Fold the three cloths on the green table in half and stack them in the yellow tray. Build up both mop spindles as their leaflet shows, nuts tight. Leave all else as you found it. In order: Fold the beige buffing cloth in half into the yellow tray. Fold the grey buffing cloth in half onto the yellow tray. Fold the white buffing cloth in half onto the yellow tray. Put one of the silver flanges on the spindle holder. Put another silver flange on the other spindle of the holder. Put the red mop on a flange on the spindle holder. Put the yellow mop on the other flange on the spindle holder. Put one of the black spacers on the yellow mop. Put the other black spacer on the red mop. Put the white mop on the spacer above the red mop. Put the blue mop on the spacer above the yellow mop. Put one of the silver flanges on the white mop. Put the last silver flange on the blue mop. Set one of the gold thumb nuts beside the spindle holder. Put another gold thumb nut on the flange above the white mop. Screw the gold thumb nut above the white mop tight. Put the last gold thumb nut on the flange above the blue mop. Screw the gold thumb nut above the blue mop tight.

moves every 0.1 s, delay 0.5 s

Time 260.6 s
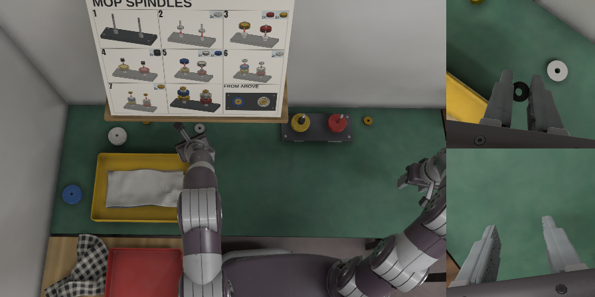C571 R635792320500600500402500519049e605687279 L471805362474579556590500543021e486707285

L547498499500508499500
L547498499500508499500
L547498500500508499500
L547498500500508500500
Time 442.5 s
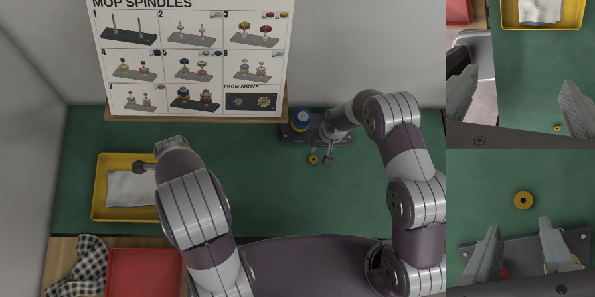C571 R572803350500600500400500495042e578681325 L474747311500600500519500598093e489634273

R500506498500495500500
R500503498
hold
hold
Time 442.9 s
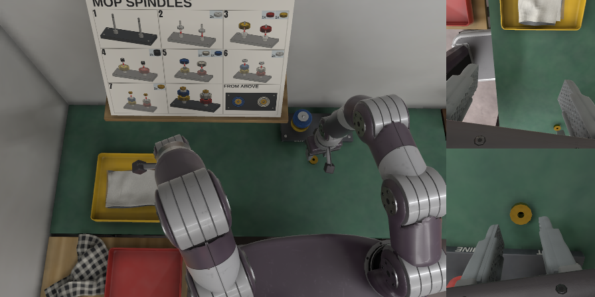C571 R571812349501600500403501475042e577688327 L474747311500600500519500598093e489634273

hold
R501500499
R501502499
R501504499
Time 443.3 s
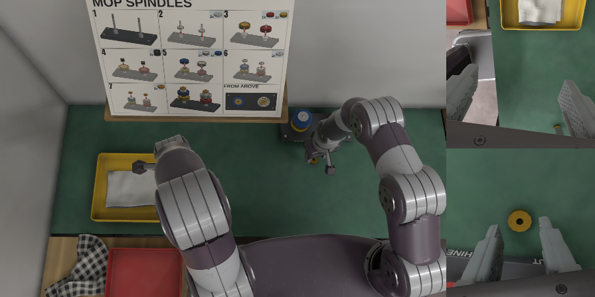C571 R571814348501600500404501470042e576690327 L474747311500600500519500598093e489634273

R501505499
R501506499
R501505499
R501505499
R501505498
R500505498
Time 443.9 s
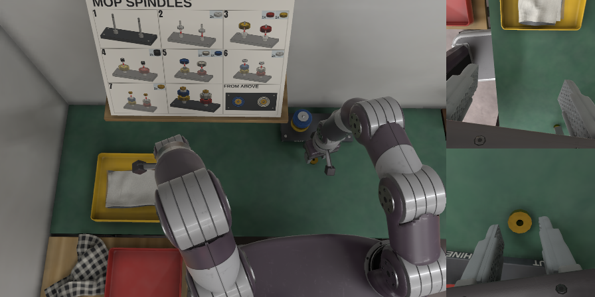C571 R571815348501600500404501471042e576691328 L474747311500600500519500598093e489634273

R500505499
R500505500
R501505500
R501505499
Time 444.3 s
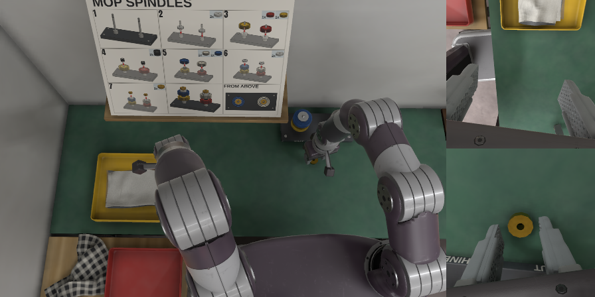C571 R571818348501600500404501471042e576694328 L474747311500600500519500598093e489634273

R500503499
R500502499
hold
hold
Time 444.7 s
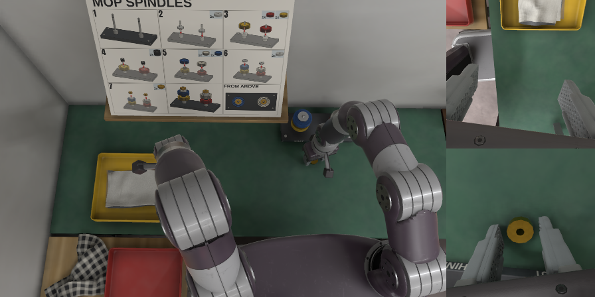C571 R571820348501600500404501471042e576696329 L474747311500600500519500598093e489634273

hold
hold
R500499500500500500460
R500499500500500500460
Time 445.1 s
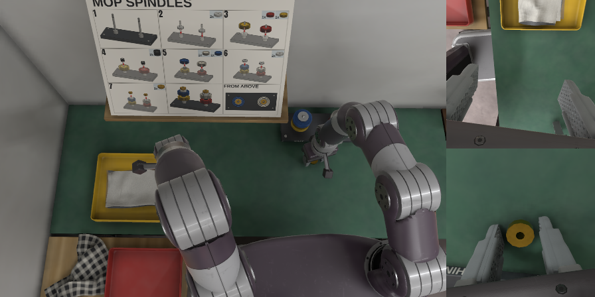C571 R571822348501600500404501471042e576697329 L474747311500600500519500598093e489634273

R501499499501500501463
hold
R501499499500501500500
hold
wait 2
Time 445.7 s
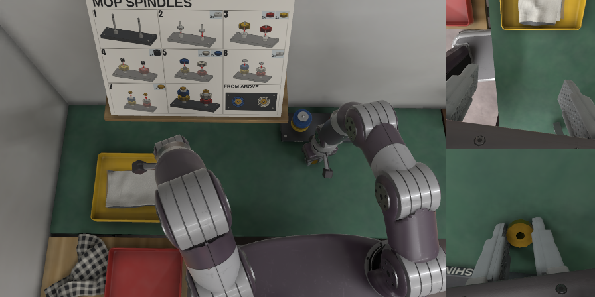C571 R571822348501600500404501471028e576697329 L474747311500600500519500598093e489634273

R500497499500498500500
R500494499500497500500
R500489500500495500500
R500484501500492500500
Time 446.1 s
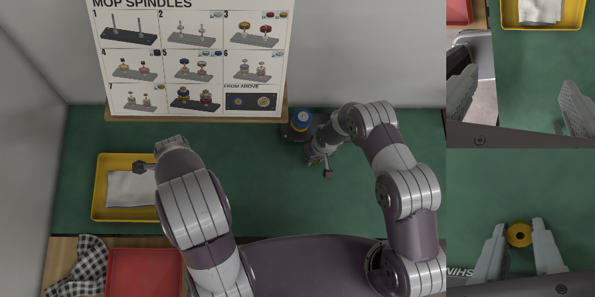C571 R571822348500600500404500471028e576697329 L474747311500600500519500598093e489634273

R500480501500489500500
R499478502500487500500
R499478503500484500500
R498479505500483500500
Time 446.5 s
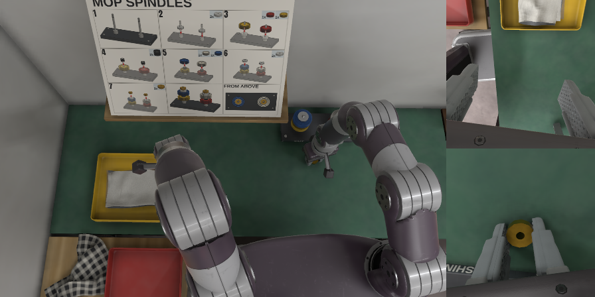C571 R571820348500600500405500468028e576696329 L474747311500600500519500598093e489634273

R498479507500482500500
R497479507500481500500
R497480506499481500500
R497480506499481500500
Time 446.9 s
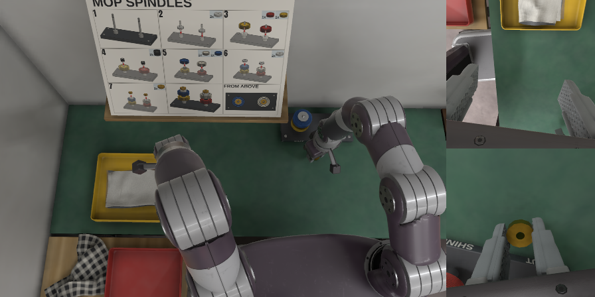C571 R571811349500600500413500450028e577687327 L474747311500600500519500598093e489634273

R497479507500481500500
R497480507500481500500
R497481508500481500500
R497483509500481500500
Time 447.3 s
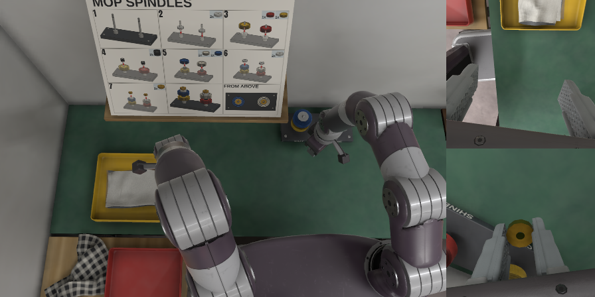C571 R569803352500600500430500429028e577681325 L474747311500600500519500598093e489634273

R497485510500481500500
R496487510500481500500
R496488511500481500500
R496489511500481500500
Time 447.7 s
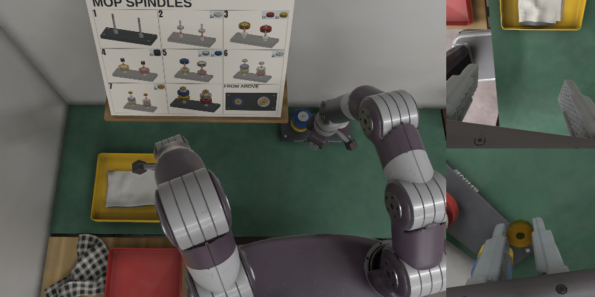C571 R568795355500600500449500414028e577677324 L474747311500600500519500598093e489634273

R496489512500481500500
R496490511500481500500
R496491511500481500500
R496493512501481500500
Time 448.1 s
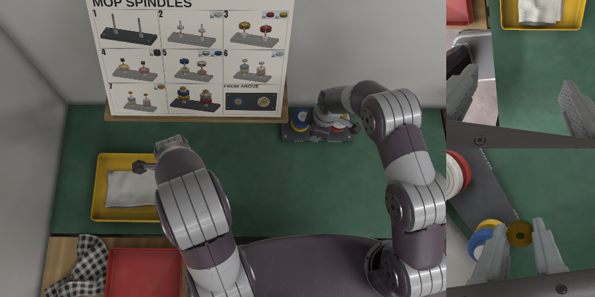C571 R566790360500600500475500403028e576673323 L474747311500600500519500598093e489634273

R496495513501481500500
R496498514500481500500
R495500514500481500500
R495502514500482500500
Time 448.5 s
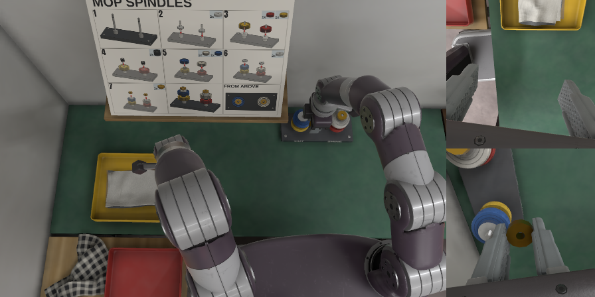C571 R564785365500600500507500400028e576673324 L474747311500600500519500598093e489634273

R496501513501484500500
R497501511500486500500
R497500508500489501500
R498500504500493501500
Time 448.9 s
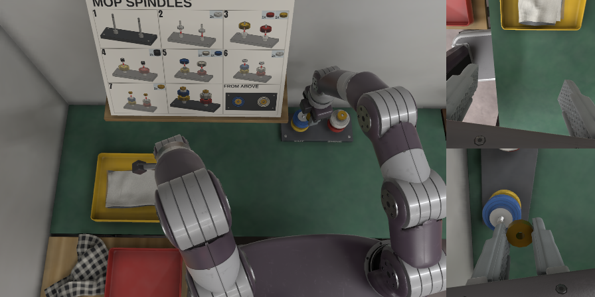C571 R562784371501600500531500405028e575675325 L474747311500600500519500598093e489634273

R500500501501497500500
hold
hold
hold
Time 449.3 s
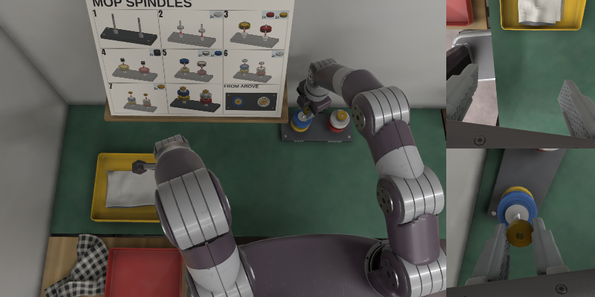C571 R560785376500600500553500415028e574680328 L474747311500600500519500598093e489634272

R500500499
R500501499
R500503499
R500504498
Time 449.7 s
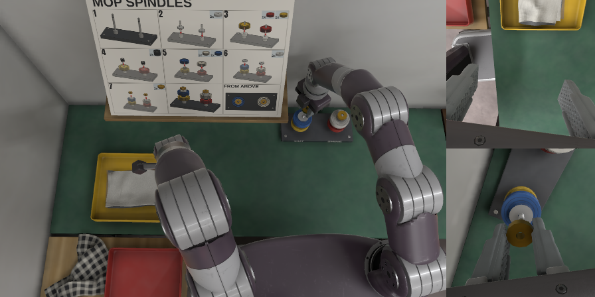C571 R560785377500600500555500417028e574680328 L474747311500600500519500598093e489634272

R500505498
R500505498
R500505498
R500505498
R500505499
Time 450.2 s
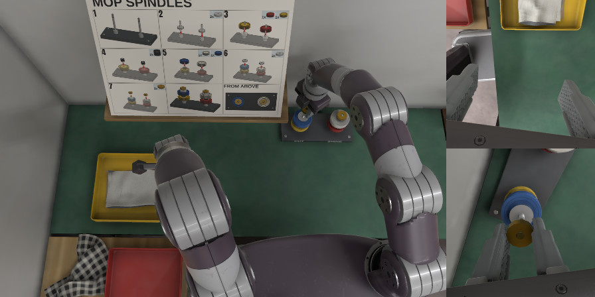C571 R560787377500600500555500417028e574681328 L474747311500600500519500598093e489634273

R501505499
R501504499
R501503499
R500502499
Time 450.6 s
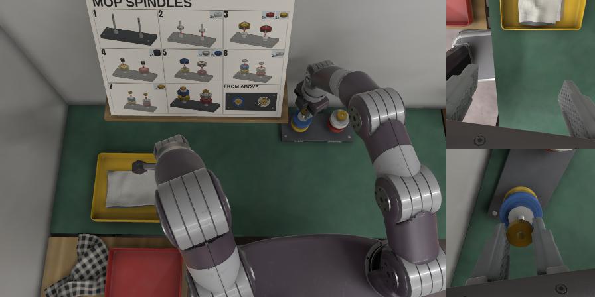C571 R560789377500600500555500417028e573683328 L474747311500600500519500598093e489634273

R500501499
R500501499
hold
R501501500
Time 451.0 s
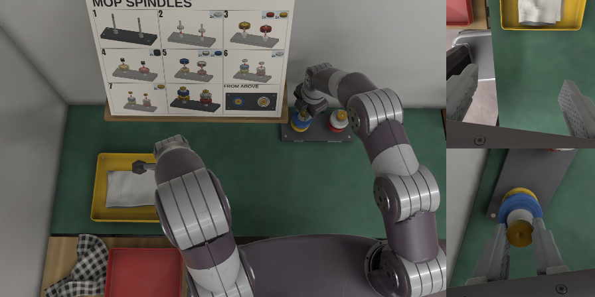C571 R560791377500600500555500417028e573684329 L474747311500600500519500598093e489634273

hold
R501501499
hold
R500499499
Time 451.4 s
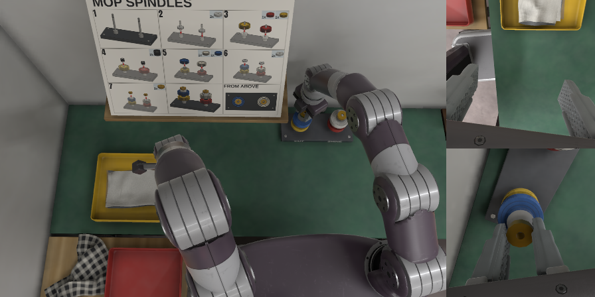C571 R560792376500600500555500417028e573685329 L474747311500600500519500598093e489634273

hold
hold
hold
hold
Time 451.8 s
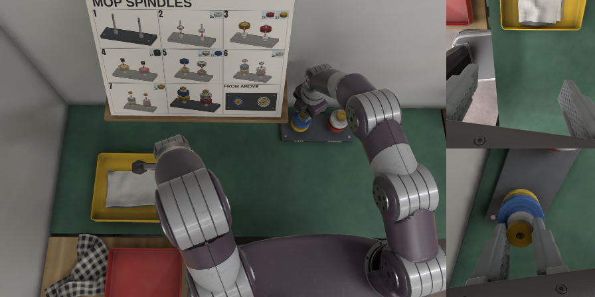C571 R560793377500600500555500417028e573686329 L474747311500600500519500598093e489634273

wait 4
R501500498
hold
R500500499
R500500499
R500501499
hold
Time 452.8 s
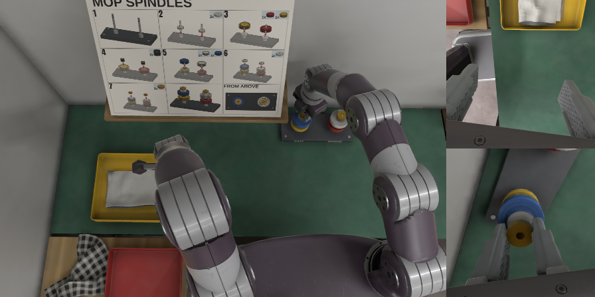C571 R560793377500600500555500417028e573686329 L474747311500600500519500598093e489634273

R500501499
hold
R501501499
hold
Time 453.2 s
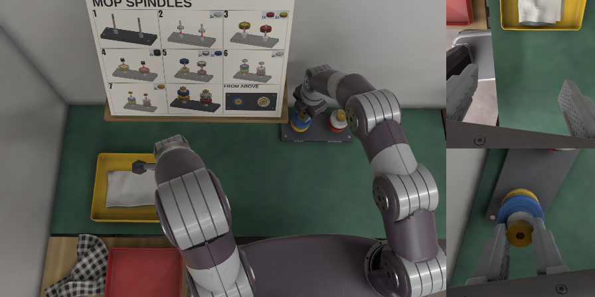C571 R560793377500600500555500417028e573686329 L474747311500600500519500598093e489634273

R500501499
hold
R500500499
R500499499
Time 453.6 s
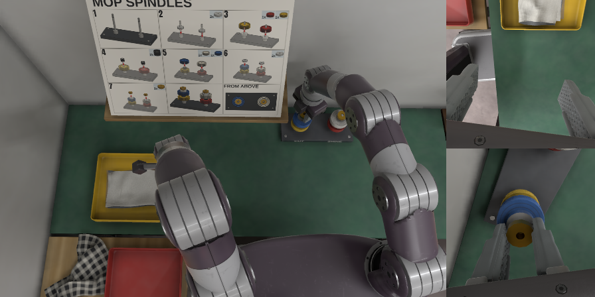C571 R560794377500600500555500417028e573687329 L474747311500600500519500598093e489634273

hold
hold
hold
hold
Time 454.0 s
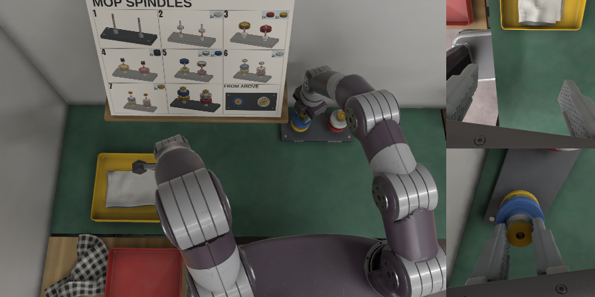C571 R560795377500600500555500417028e573687330 L474747311500600500519500598093e489634273

hold
R500499499500503500500
R500499499500510500500
R500500499500517500500
R500500499500520500500
R500500499500520500500
R500500499500519500500
R500500499500519500500
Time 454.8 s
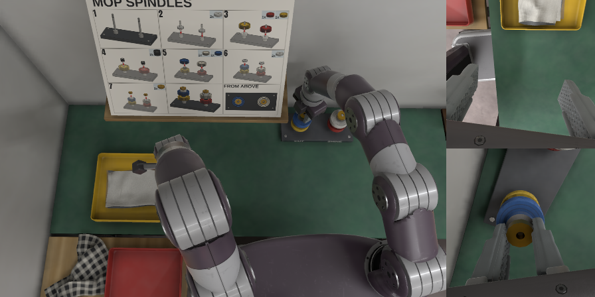C571 R560795377501600500553500415028e573687330 L474747311500600500519500598093e489634273

R500500499500520500500
R500500499500520500500
R500500499500520500500
R500500499501520500500
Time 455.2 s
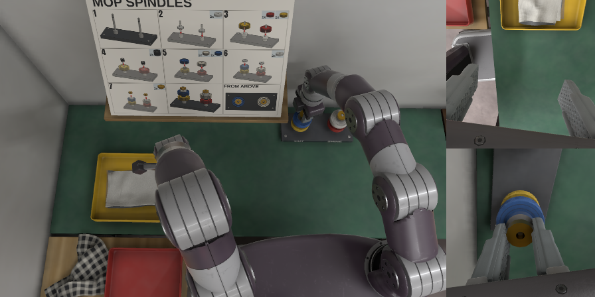C571 R560795377501600500524500403028e573688330 L474747311500600500519500598093e489634273

R500500499501520500500
R500499499500519500500
R500500499500519500500
R500500499500520500500
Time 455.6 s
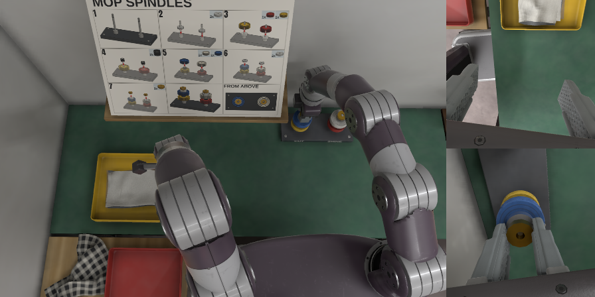C571 R560795377501600500499500400028e573688330 L474747311500600500519500598093e489634273

R500499499500520500500
R500499499501520500500
R500500499501520500500
R500500499500519500500
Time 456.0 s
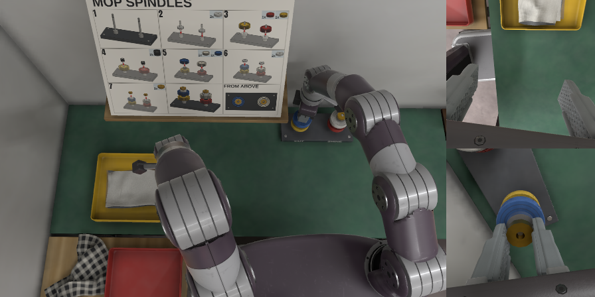C571 R560795377501600500471500404028e573688330 L474747311500600500519500598093e489634273

R500500499500519500500
R500499499501519500500
R500499499501520500500
R500500499500520500500
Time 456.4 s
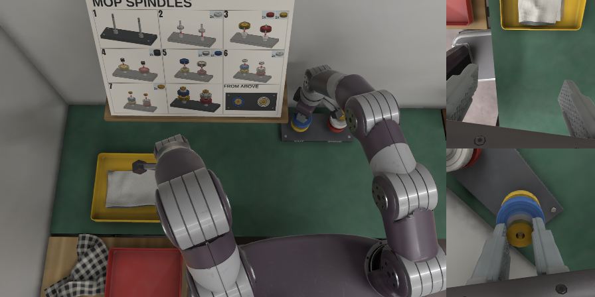C571 R560795377500600500441500419028e573688330 L474747311500600500519500598093e489634273

R500500499500520500500
R500500499501519500500
R500500498501519500500
R500500498500520500500
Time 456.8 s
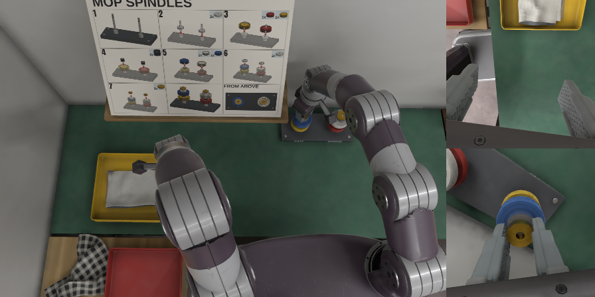C571 R560795377500600500424500436028e573688330 L474747311500600500519500598093e489634273

R500500498500520500500
R500500498500520500500
R500500498500519500500
R500499498500519500500
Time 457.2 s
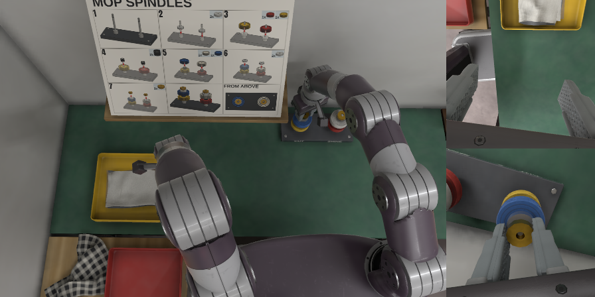C571 R560795377500600500407500463028e573688330 L474747311500600500519500598093e489634273

R500500498500520500500
R499500498500520500500
R499500498500519500500
R499500498500519500500
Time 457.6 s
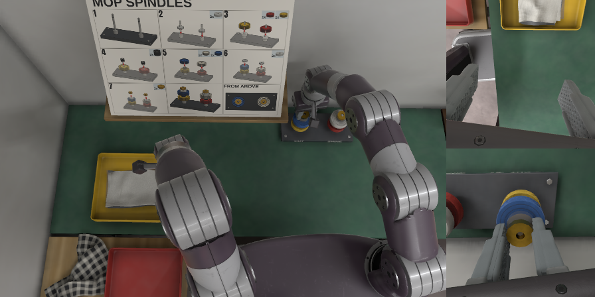C571 R560795377500600500400500491028e573688330 L474747311500600500519500598093e489634273

R499500498500520500500
R499500498500517500500
R499500498500509500500
hold
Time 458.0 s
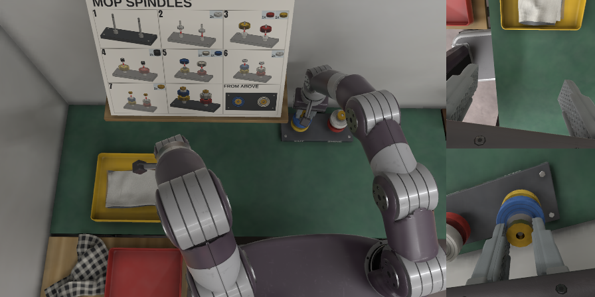C571 R560795377500600500402500520028e573688330 L474747311500600500519500598093e489634272

hold
R500499499
hold
hold
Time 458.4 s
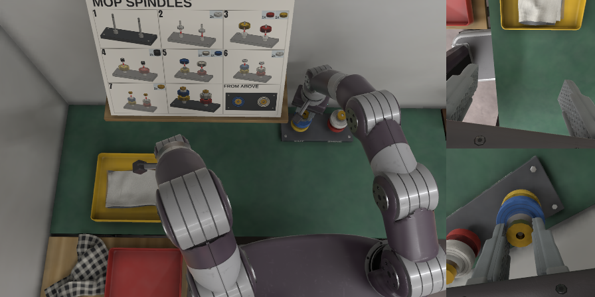C571 R560795377500600500409500541028e574688330 L474747311500600500519500598093e489634273

hold
R500499499500500500500
hold
hold
hold
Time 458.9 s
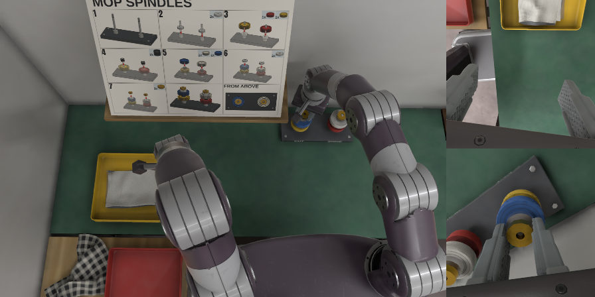C571 R560795377500600500409500541028e574688330 L474747311500600500519500598093e489634272

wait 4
R500499499500500500511
hold
hold
R501499499500494500500
R500499498500486500500
R500499498500474500500
R500499498500461500500
R500500498500453500500
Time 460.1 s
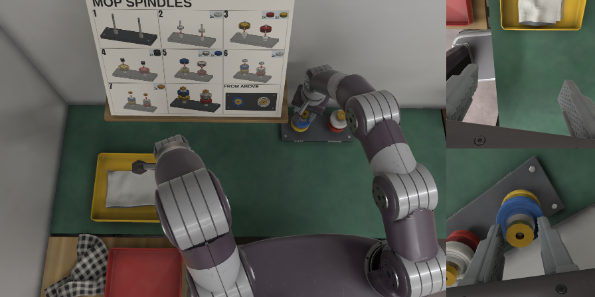C571 R560795377500600500409500542039e574688330 L474747311500600500519500598093e489634273

R500500499500451500500
R501499499500451500500
R501499499500452500500
R501499499499452500500
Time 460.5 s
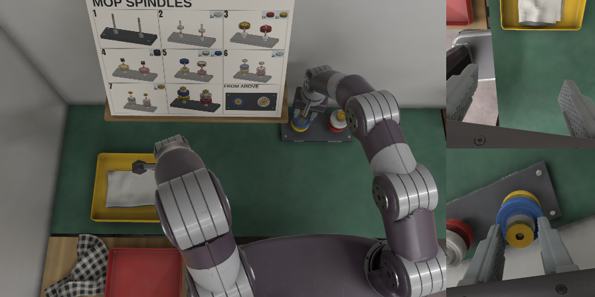C571 R560795377500600500400500507039e573688330 L474747311500600500519500598093e489634273

R501499499499451500500
R501499499500451500500
R500499499500451500500
R500499499500451500500
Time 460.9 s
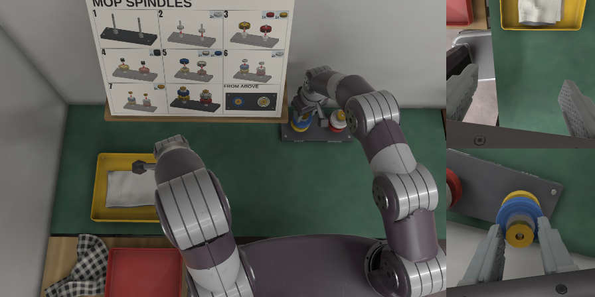C571 R560795377500600501415500447039e573688330 L474747311500600500519500598093e489634273

R500499499500451500500
R501499499500451500500
R501499499500452500500
R501500499500465500500
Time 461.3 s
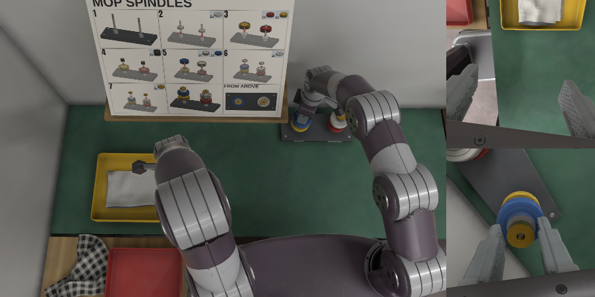C571 R560795377500600500469500405039e574688330 L474747311500600500519500598093e489634273

hold
R500499499500497500500
R500499499500500500461
hold
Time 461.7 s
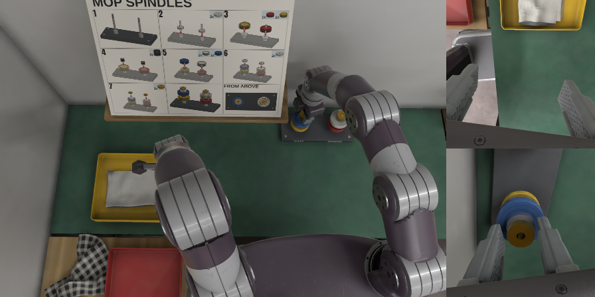C571 R560795377500600500547500412039e574688329 L474747311500600500519500598093e489634273

R501499499
hold
hold
hold
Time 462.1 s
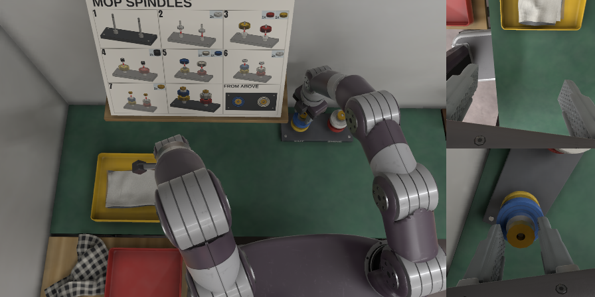C571 R560795377500600500558500419039e573688330 L474747311500600500519500598093e489634273

R500499499500518500500
R500499499500537500500
R500499499501545500500
R501499499501545500500
R501499499501545500500
R501499499501545500500
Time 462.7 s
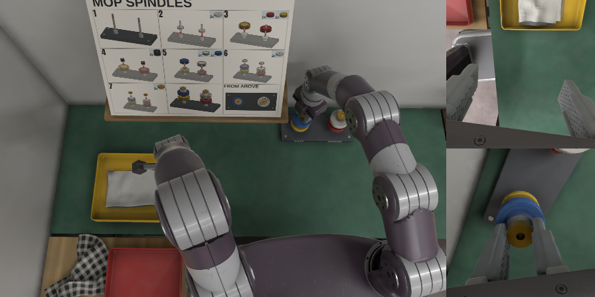C571 R560795377500600500551500414028e573688330 L474747311500600500519500598093e489634273

R501499499501545500500
R501499499501545500500
R500499499501545500500
R500499499501545500500
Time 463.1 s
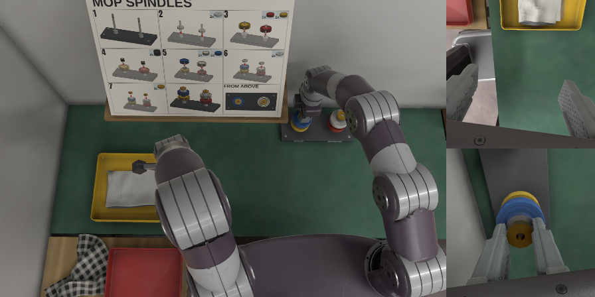C571 R560795377500600500496500400028e573688329 L474747311500600500519500598093e489634273

R500499498501545500500
R500499498501545500500
R500499498500545500500
R500499498500545500500
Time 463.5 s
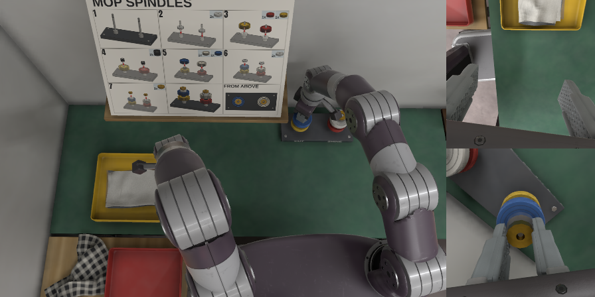C571 R560795377500600500436500423028e574688330 L474747311500600500519500598093e489634272

R500499498500545500500
R500499498500542500500
R500499498500527500500
hold
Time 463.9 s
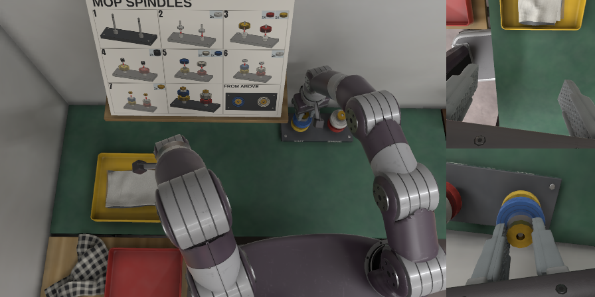C571 R560795377500600500401500486028e574688329 L474747311500600500519500598093e489634272

R500499498500502500500
hold
hold
R500499498500499500511
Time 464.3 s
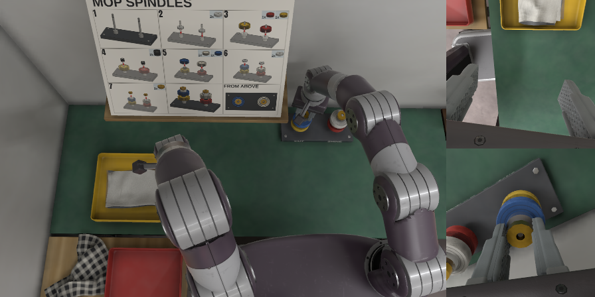C571 R560795377500600500407500538028e574688329 L474747311500600500519500598093e489634272

hold
hold
hold
R500499500500497500500
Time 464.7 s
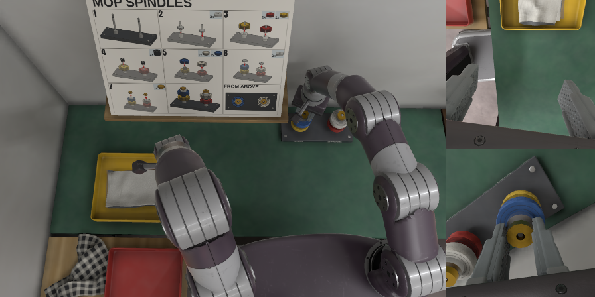C571 R560795377500600500409500542028e574688329 L474747311500600500519500598093e489634272

R500499500500479500500
R500499499500460500500
R501499499500450500500
R501499499500449500500
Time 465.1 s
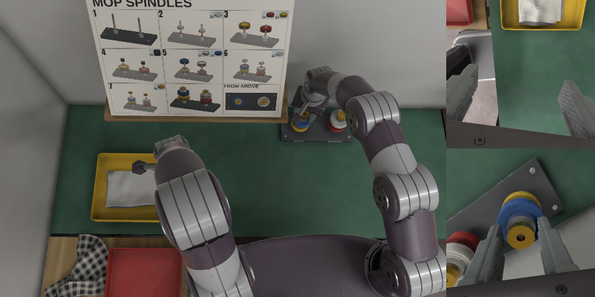C571 R560795376500600500409500541039e574688329 L474747311500600500519500598093e489634272

R501499499500449500500
R500499499500448500500
R500499499499448500500
R501499499499449500500
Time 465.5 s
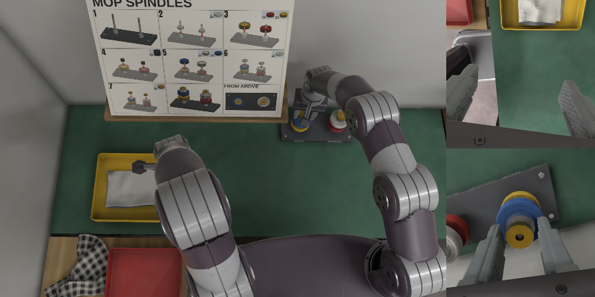C571 R560795377500600500400500495039e574688329 L474747311500600500519500598093e489634273

R501499499500449500500
R501499499500448500500
R500499499500448500500
R500499499500449500500
